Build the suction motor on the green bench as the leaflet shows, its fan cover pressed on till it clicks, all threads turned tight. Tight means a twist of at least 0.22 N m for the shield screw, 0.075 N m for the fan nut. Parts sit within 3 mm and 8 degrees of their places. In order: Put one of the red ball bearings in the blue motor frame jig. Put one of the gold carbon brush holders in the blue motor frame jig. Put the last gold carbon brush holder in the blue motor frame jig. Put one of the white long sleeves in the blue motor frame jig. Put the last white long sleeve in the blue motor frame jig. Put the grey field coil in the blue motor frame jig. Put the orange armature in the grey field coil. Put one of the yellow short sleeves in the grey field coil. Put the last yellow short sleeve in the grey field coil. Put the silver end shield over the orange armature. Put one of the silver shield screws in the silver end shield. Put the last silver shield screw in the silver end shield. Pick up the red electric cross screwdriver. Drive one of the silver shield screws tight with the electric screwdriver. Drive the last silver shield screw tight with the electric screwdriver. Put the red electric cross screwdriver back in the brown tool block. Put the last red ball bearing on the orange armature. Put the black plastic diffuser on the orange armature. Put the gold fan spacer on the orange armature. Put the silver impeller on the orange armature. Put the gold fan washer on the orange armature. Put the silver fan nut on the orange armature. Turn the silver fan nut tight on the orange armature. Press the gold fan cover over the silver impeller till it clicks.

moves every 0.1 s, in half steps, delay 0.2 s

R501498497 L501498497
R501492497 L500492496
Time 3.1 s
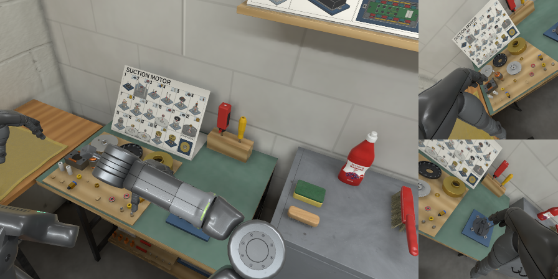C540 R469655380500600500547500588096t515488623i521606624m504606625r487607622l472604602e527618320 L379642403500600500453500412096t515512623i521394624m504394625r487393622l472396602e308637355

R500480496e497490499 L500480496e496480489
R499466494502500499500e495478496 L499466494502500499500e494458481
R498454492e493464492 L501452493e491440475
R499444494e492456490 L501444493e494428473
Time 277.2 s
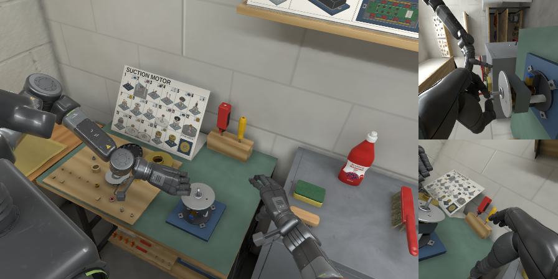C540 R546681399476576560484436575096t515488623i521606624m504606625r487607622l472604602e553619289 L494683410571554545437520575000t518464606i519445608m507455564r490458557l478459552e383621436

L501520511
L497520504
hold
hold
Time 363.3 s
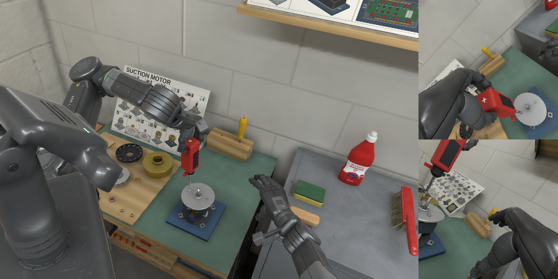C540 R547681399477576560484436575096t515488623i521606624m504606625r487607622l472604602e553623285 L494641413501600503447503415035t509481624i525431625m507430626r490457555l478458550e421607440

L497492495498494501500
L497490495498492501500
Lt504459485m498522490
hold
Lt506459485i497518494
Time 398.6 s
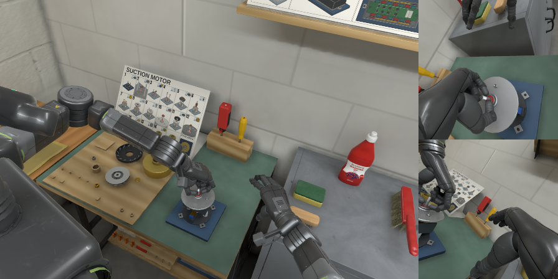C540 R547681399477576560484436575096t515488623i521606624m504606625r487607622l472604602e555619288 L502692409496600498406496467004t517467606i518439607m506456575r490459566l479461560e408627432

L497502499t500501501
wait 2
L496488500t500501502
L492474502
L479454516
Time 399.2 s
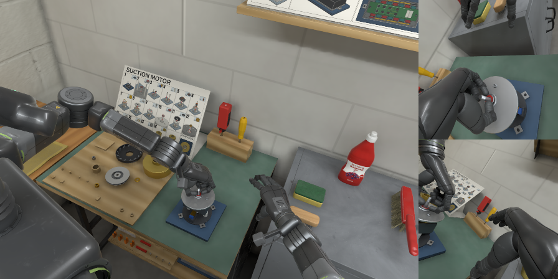C540 R547681399477576560484436575096t515488623i521606624m504606625r487607622l472604602e555619288 L502692410497600498406496467004t517466605i518439608m506456575r490459566l479461560e408627432

L459448534
L435470556t500500499
L419498572501500497500e408490516
L409518580
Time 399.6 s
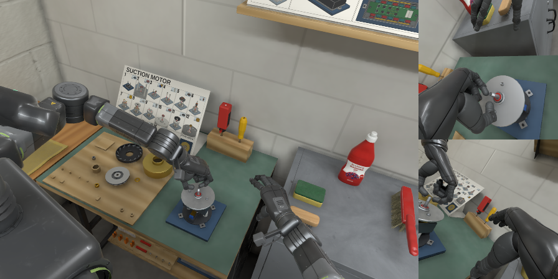C540 R547681399477576560484436575096t515488623i521606624m504606625r487607622l472604602e555619288 L498685413497600498406496467005t517467607i518439608m506456575r490459566l479461560e403624434

L411520579
L411520579
L413520578501500497500
L409520580e414500488
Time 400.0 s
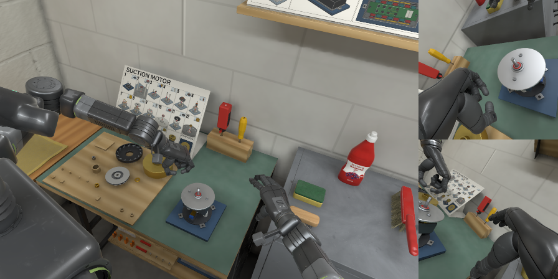C540 R547681399477576560484436575096t515488623i521606624m504606625r487607622l472604602e555619288 L482687428498600498406497466005t517467606i518439608m506456575r490459566l479461560e383623436

L410520582e416496485
L412518581502500499500e424496482
L413520578502500499500e432500480
L411520579502500499500e438502479
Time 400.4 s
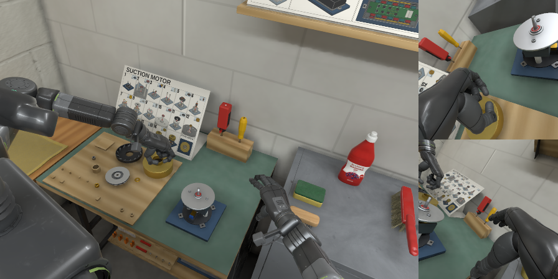C540 R547681399477576560484436575096t515488623i521606624m504606625r487607622l472604602e555619288 L464691444499600499406499467005t517467606i518439608m506456575r490459566l479461560e365623434

L412518581501500497500e448502481
L412520581
L414520580502500499500
L419520572502500499500
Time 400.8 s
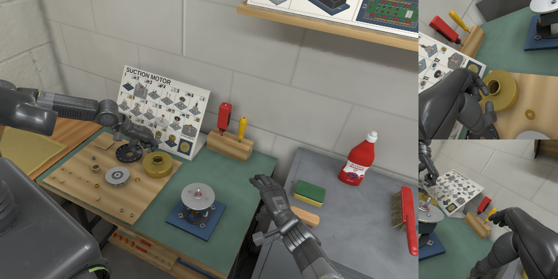C540 R547681399477576560484436575096t515488623i521606624m504606625r487607622l472604602e555619288 L447696460500600499406500467005t517467606i518439608m506456575r490459566l479461560e353624430

L427522563502500499500
L453524539
L479526516502500499500
L496516502
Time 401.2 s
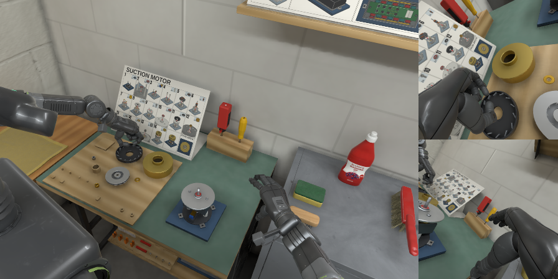C540 R547681399477576560484436575096t515488623i521606624m504606625r487607622l472604602e555619288 L430700475501600500406501466005t517467606i518439608m506456575r490459566l479461560e347626427

hold
hold
hold
hold
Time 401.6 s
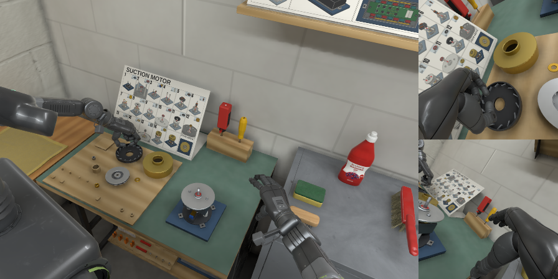C540 R547681399477576560484436575096t515488623i521606624m504606625r487607622l472604602e555619288 L428704478502600500406502466005t517467606i518439608m506456575r490459566l479461560e347628427

hold
L503498496
hold
hold
hold
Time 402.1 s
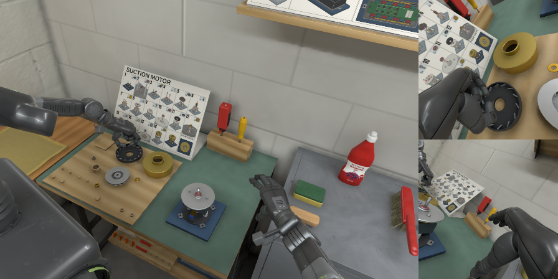C540 R547681399477576560484436575096t515488623i521606624m504606625r487607622l472604602e555619288 L428704477502600500406502466005t517467606i518439608m506456575r490459566l479461560e347628427

hold
Lt500504504i499494502m500499503r500501501
Lt500526516i497470510m498488524r499500513l500501506
Lt498548514i500446506m497454540r497477541l499494528
Lt496560497i502447499m498423530r497434545l494461544
Lt496544487i505468493m500426508r498414523l491421523
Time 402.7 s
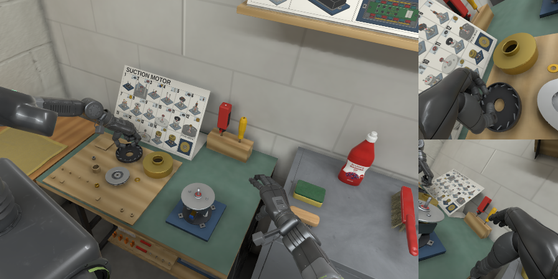C540 R547681399477576560484436575096t515488623i521606624m504606625r487607622l472604602e555619288 L428704477502600500406502466016t518474613i517430612m506455582r490461570l479461561e347628427

Lt498522487i504485494r500438501l491425499
Lt501508492i502490494r501473492l495455482
Li501493496m500496498r500489494l500484486
L499498498t501497502i500501501m500502502r500498501l503502502
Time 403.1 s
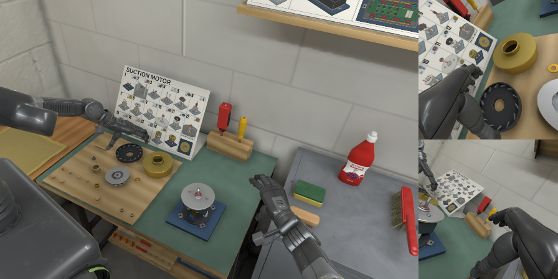C540 R547681399477576560484436575096t515488623i521606624m504606625r487607622l472604602e555619288 L428704477502600500406502466096t514533610i520377611m504374610r487381611l470392599e347628427

L500506496t500489508i500509508m500508507r500506506l503506506
L501518493t500488509i500511509m500511509r500511509l502508508
L502532492t500491507i500506505m500506505r500503502l501500500
L502538495t500499501i500500499m500499499r500501501l500499500
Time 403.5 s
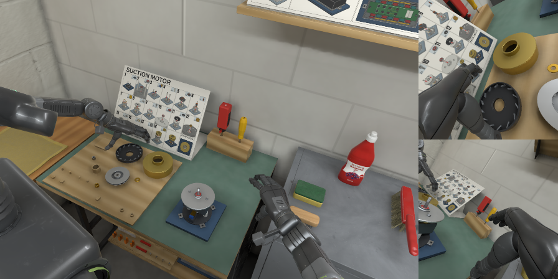C540 R547681399477576560484436575096t515488623i521606624m504606625r487607622l472604602e555619288 L428704477502600500406502466096t515532610i521375611m504373611r487375610l471382591e347628427

L500534496t500506496i500502501m500501501r500502501l500502501
L499524498t500502499i500503503m500504504
L501512497t500499501i500503503m500504504e505500502
Lt500497502i500502502m500504503
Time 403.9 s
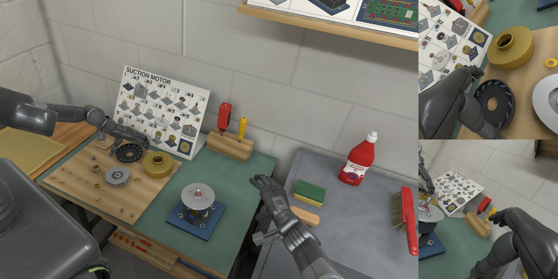C540 R547681399477576560484436575096t515488623i521606624m504606625r487607622l472604602e555619288 L429712476502600500406502466096t515526615i521380615m504378615r487380614l472385594e348631427

Lt500497501
Lt500497501i500501500m500501500
Lt500496501i500503501m500502500
Lt501499501i501500500m500500499
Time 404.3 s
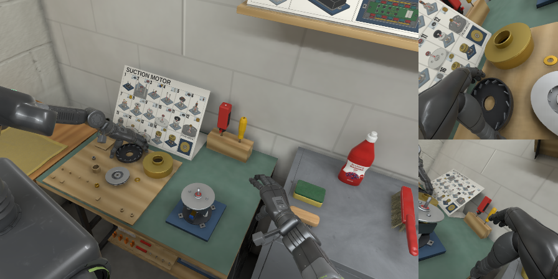C540 R547681399477576560484436575096t515488623i521606624m504606625r487607622l472604602e555619288 L429713476502600500406502466096t515523617i521384618m504384620r487383615l473389598e349631428

L499498498m500499500
Lt500501500
hold
Lt499495503i500506503m500505503r500505503l499510506
hold
Lt500496502i500505503m500506503r500504503
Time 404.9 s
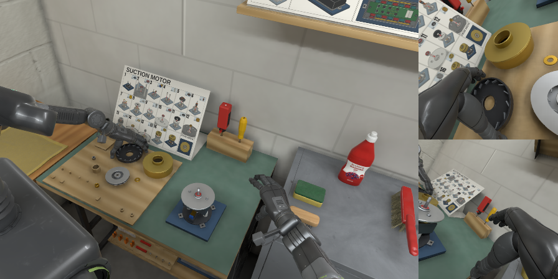C540 R547681399477576560484436575096t515488623i521606624m504606625r487607622l472604602e555619288 L429713476502600500406502466096t515522617i522384618m504383619r487383615l473389598e349631428

Lt500497501i500503502m500505503r500504503l500503502
Lt500496503i500504503m500505503r500504503l500505502
Li500505502m500505502r500506503l500505502
Lt500496502i500505502m500505501r500506501l500502501
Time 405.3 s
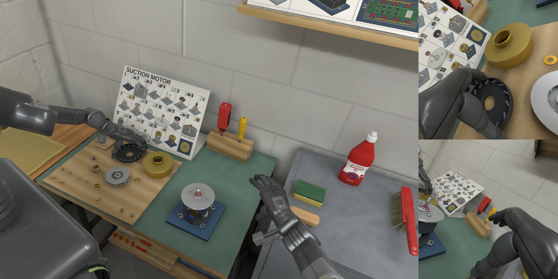C540 R547681399477576560484436575096t515488623i521606624m504606625r487607622l472604602e555619288 L429713476502600500406502466096t515517620i521390622m504390623r488388619l473402606e349631428

Lt500497501i500501500m500501500r500507501l500496498
Lt500492502i500501500m500501500l500493497
Lt500489503i499503501m500502500r500502500
Li499504502
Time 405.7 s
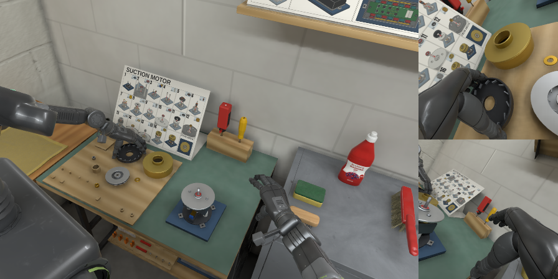C540 R547681399477576560484436575096t515488623i521606624m504606625r487607622l472604602e555619288 L429713476502600500406502466096t515516622i522393623m504393625r488396621l472404607e349631428

Lt500488504i499508503m500507501l499500500
Lr500503501
Li500509503
Li500507503m500505501
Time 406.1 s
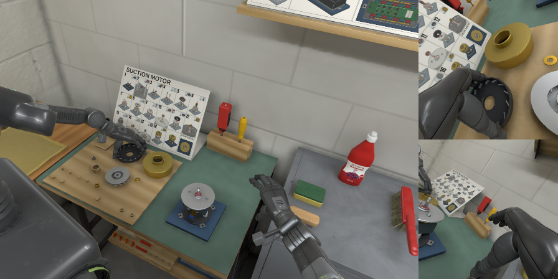C540 R547681399477576560484436575096t515488623i521606624m504606625r487607622l472604602e555619288 L429713476502600500406502466096t515514622i521392623m504393625r487396621l472400605e349631428

Lt499487504r500501500
L497494499
L496490497
L497484499
L501482497
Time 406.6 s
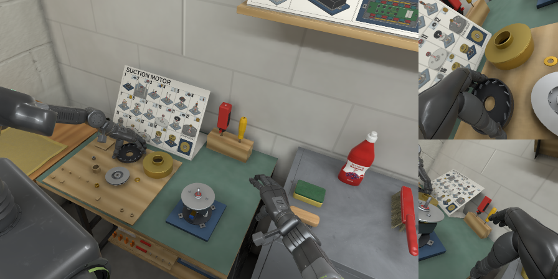C540 R547681399477576560484436575096t515488623i521606624m504606625r487607622l472604602e555619288 L429713476502600500406502466096t515516621i521393624m504394625r487397622l472401605e349631428

hold
L501492497
hold
hold
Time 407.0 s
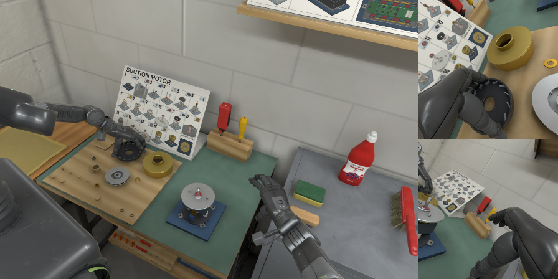C540 R547681399477576560484436575096t515488623i521606624m504606625r487607622l472604602e555619288 L429711476502600500406502466096t514516621i522394624m504394625r487397621l472401605e348630427

hold
L499490498t500486504i499505502m501504500
L499482498
L499476498t500487504
L499474498
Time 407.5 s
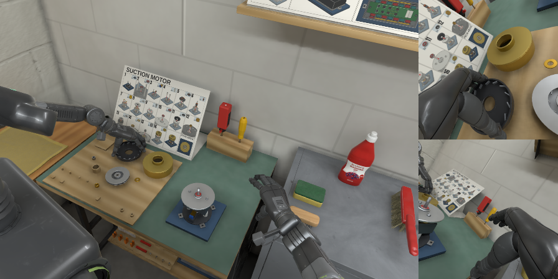C540 R547681399477576560484436575096t515488623i521606624m504606625r487607622l472604602e555619288 L429710476502600500406502466096t514516622i522394624m504394625r487397621l472401605e348630427

L500474500r501502501
L500478500
L499488498
hold
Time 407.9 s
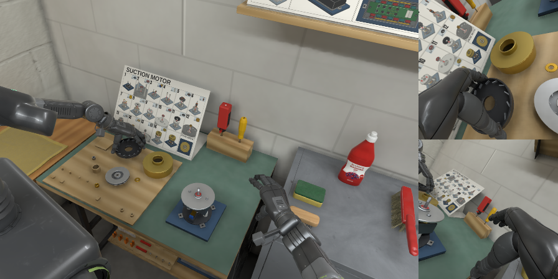C540 R547681399477576560484436575096t515488623i521606624m504606625r487607622l472604602e555619288 L429705476502600501406502466096t515515622i521393624m504393625r487396621l472401605e347628427

L501496497r500501500
hold
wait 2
L501484497
L503468494
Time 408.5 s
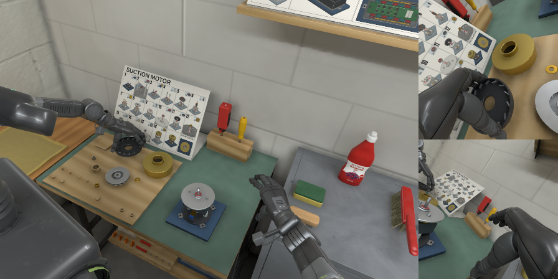C540 R547681399477576560484436575096t515488623i521606624m504606625r487607622l472604602e555619288 L429704476502600500406502466096t515515622i521393624m504393625r488396622l472401605e347628427

L519448480
L540440460
L562446438e511474508
L578460423e529478516
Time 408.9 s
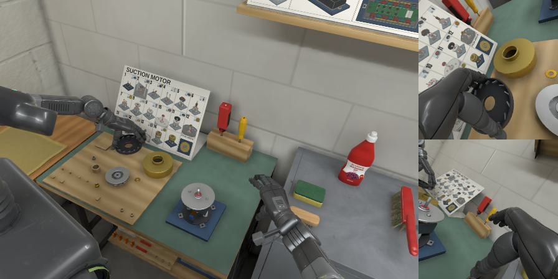C540 R547681399477576560484436575096t515488623i521606624m504606625r487607622l472604602e555619288 L430699475502600500406502466096t515515622i521393624m504393625r488396622l472401605e346626426

L585468419498500501500
L588470415
L584470417
L586470416
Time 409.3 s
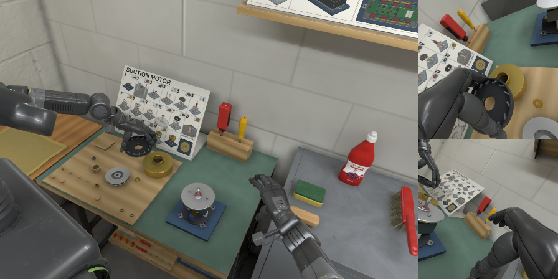C540 R547681399477576560484436575096t515488623i521606624m504606625r487607622l472604602e555619288 L445690461502600500406502466096t515515622i521393624m504393625r488396622l472401605e350622429

L586468416499500498500e569490521
L587468418e575488520
L586470416e583486518
L586470416
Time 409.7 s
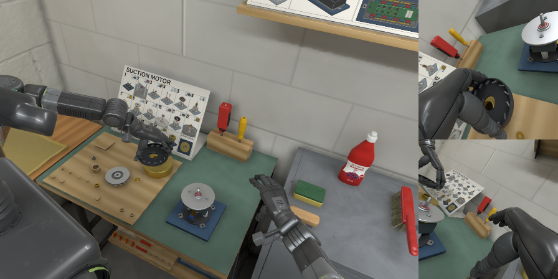C540 R547681399477576560484436575096t515488623i521606624m504606625r487607622l472604602e555619288 L462685445501600500406501466096t515515622i521393624m504393625r488396622l472401605e361621433

L584470417498502501500
L584470417
L584470417499500498500
L584472417e603488491
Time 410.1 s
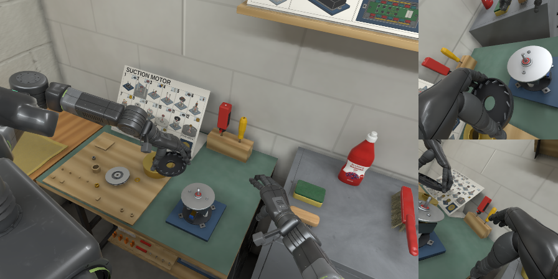C540 R547681399477576560484436575096t515488623i521606624m504606625r487607622l472604602e555619288 L479679429501600499406501466096t515515622i521393624m504393625r488396622l472401605e379619436

L578478423499500498500e601486485
L568488433
L540506460
L515516485
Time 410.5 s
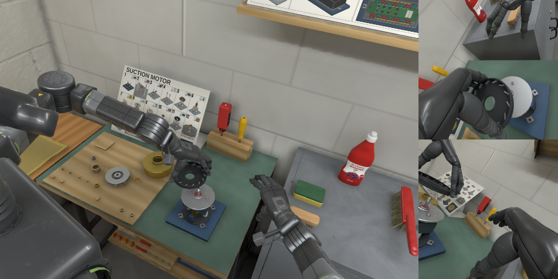C540 R547681399477576560484436575096t515488623i521606624m504606625r487607622l472604602e555619288 L497674412502600498406501467096t515515622i521393624m504393625r488396622l472401605e399617435

L497518499
hold
hold
L497498499
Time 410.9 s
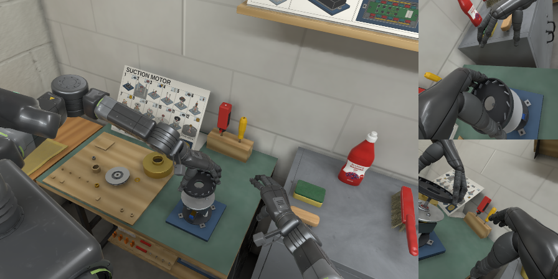C540 R547681399477576560484436575096t515488623i521606624m504606625r487607622l472604602e555620288 L502677407502600498406501467096t515515622i521393624m504393625r488396622l472401605e406619433

Lt499489503i499505502
hold
hold
hold
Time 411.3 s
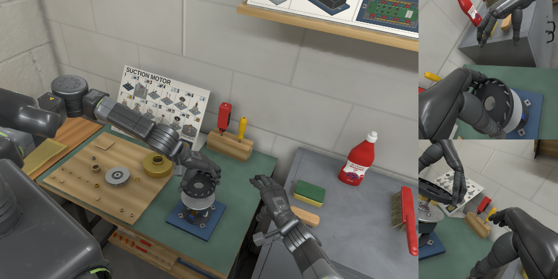C540 R547681399477576560484436575096t515488623i521606624m504606625r487607622l472604602e555620288 L502677407502600498406501467096t515515622i521392624m504393625r488396622l472401605e406619433

hold
L496498500
hold
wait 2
L498504501497500499500
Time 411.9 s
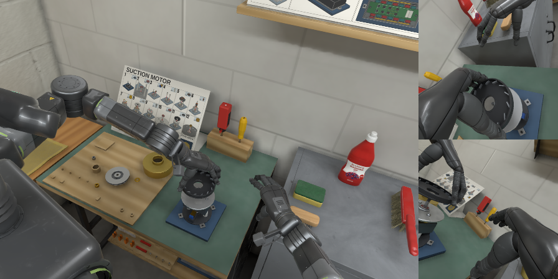C540 R547681399477576560484436575096t515488623i521606624m504606625r487607622l472604602e555620288 L502677407502600498406501467096t514515622i521393624m504394625r488396622l472401605e406619433

L498514501496500497500t501489503m500505501
L498528501
L497536499
L497534499
L496528497
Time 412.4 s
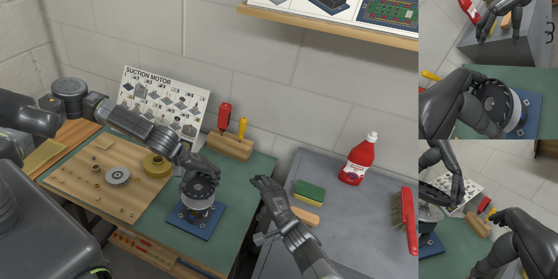C540 R547681399477576560484436575096t515488623i521606624m504606625r487607622l472604602e555620288 L502680408503600497406502467096t514515622i521393624m504394625r488396622l472401605e405621433

L497516499
hold
hold
hold
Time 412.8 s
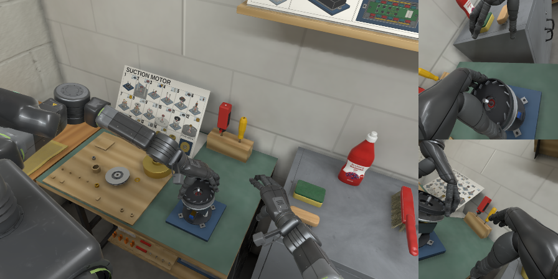C540 R547681399477576560484436575096t515488623i521606624m504606625r487607622l472604602e555620288 L502687407503600496406502467096t515515622i521393624m504394625r488397622l472401605e406625433

hold
L498502501
L500506500501500497500
L499508498
L496508497
hold
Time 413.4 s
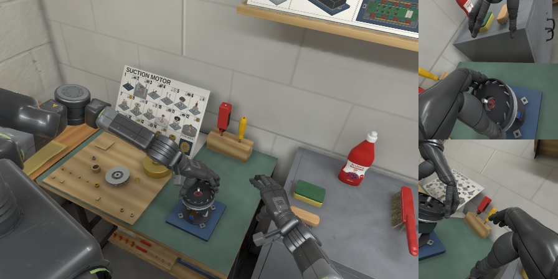C540 R547681399477576560484436575096t515488623i521606624m504606625r487607622l472604602e555620288 L502688407504600497406503467096t515515622i521393624m504394625r488396622l472401605e406626433

hold
hold
Lt499492503i500503502m501504501
Lt500497501i500501500m500501500
Lt500501500i500499500m500499500r500499500
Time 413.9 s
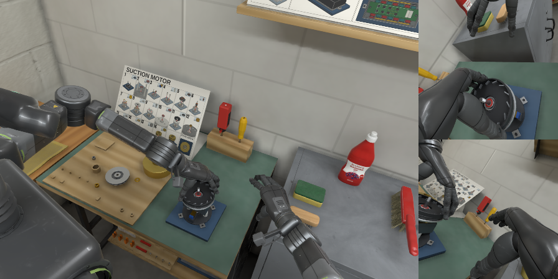C540 R547681399477576560484436575096t515488623i521606624m504606625r487607622l472604602e555620288 L502689407504600497406503467096t515515622i521393624m504394625r488396622l472401605e406627433

Lt500501500i500498500m500499500r500498500l500499499
Lt500501499i500498499m500498499r500497500l500498499
Lt500502499i500498498m500498498r500497500l500497499
Lt500504498i500494496m500495497r500495498l500494496
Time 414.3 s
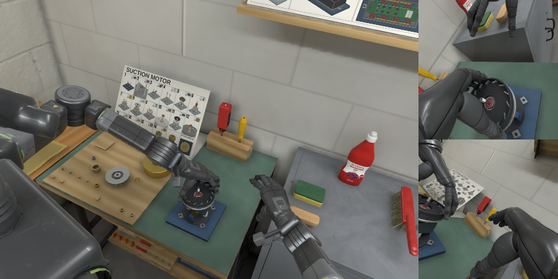C540 R547681399477576560484436575096t515488623i521606624m504606625r487607622l472604602e555620288 L502689407504600497406503467096t515517621i521391623m504393625r488395622l472401605e406627433

Lt501507496i500488492m500492496r500492495l501493496
Lt501505496i499491492m500495497r500493496l501493495
Lt500501499i500495496m500498499l500494496
Lt500498500i500501501
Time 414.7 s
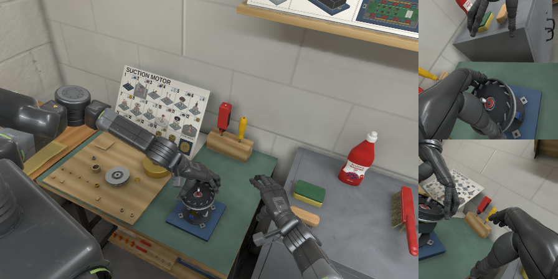C540 R547681399477576560484436575096t515488623i521606624m504606625r487607622l472604602e555620288 L502689407504600497406503467096t515522619i521387621m504387622r487390620l472397603e406627433

Lt500497501i500503503l499496497
Ll499496497
hold
hold
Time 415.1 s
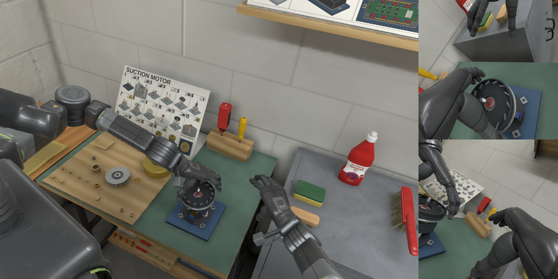C540 R547681399477576560484436575096t515488623i521606624m504606625r487607622l472604602e555620288 L502689407504600497406503467096t515522618i521384619m504385621r487385617l473393600e406627433

Ll499496497
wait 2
L498492501
L498484501e502484499
L498470501
L497464499
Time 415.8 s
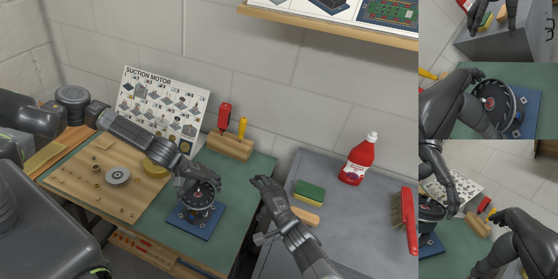C540 R547681399477576560484436575096t515488623i521606624m504606625r487607622l472604602e555620288 L502688407504600497406503467096t515521618i521386619m504385621r487385617l472390598e406627433

L496468497
L497476499
L497486499
hold
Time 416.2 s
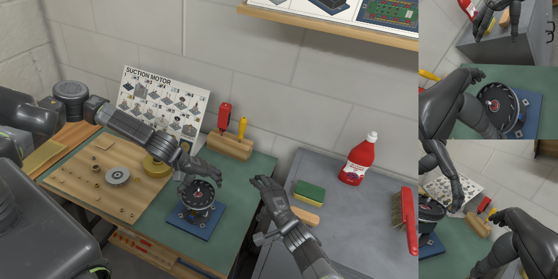C540 R547681399477576560484436575096t515488623i521606624m504606625r487607622l472604602e555619288 L502683407504600497406503467096t515521618i521386619m504385621r487385617l472390598e405623433

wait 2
Lt500499500m500501500l500497498
Lt499498502i498502502m500516502r500508502l499498498
Lt499495503i496505503m500546492r500541500l501520508
Lt500492504i495508504m502565466r502569475l505555504
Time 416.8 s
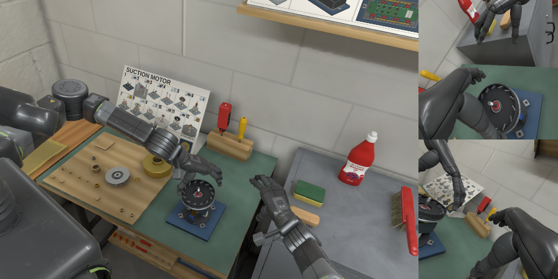C540 R547681399477576560484436575096t515488623i521606624m504606625r487607622l472604602e554619288 L502681407504600497406503467096t515520618i521386619m504386621r487385617l472390598e405622433

Lm502550457r502560454l507569477
Lm502524465r503532455l505549456
Lm501506487l503519463
Lm500502493
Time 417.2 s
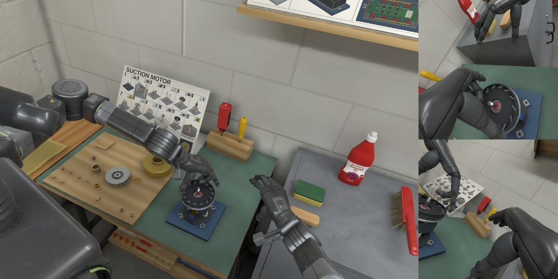C540 R547681399477576560484436575096t515488623i521606624m504606625r487607622l472604602e555619288 L502681407504600497406503467077t515513622i516393623m505451592r489453595l475442600e405622433

Lr500500494l501499493
L497492499t500489502i500505502
L497480499t500485501i500511502
L488474502500496500500t500485498i500512502
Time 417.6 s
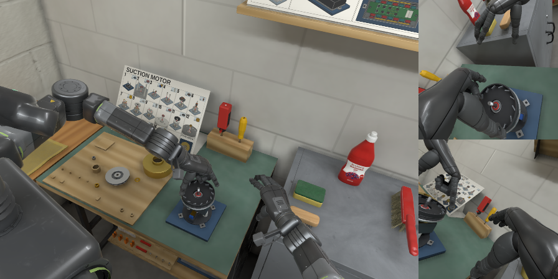C540 R547681399477576560484436575096t515488623i521606624m504606625r487607622l472604602e555619288 L502681407504600497406503467072t515512623i516394624m506456575r490460570l478461563e405622433

L474476507500492500500t500489493i500513497
L452490513501484502500t500489486i499511492
L431504520501476502500t500490485i499511486
L411516524501470502500t501489489i501511485e432506513
